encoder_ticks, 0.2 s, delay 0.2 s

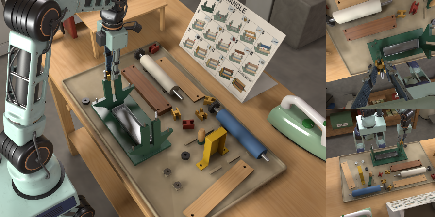R joints -13 16 17 104 -1 67 31, 395 210 199, -12 0 -99, 0 -100 0, 25. Torso joints 367. Base. Camera -9 -695 1112, 37 55 -75, 83 -56 0
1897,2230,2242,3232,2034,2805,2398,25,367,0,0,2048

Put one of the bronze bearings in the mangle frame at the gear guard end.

1895,2236,2241,3243,2030,2787,2403,0,367,0,0,2048
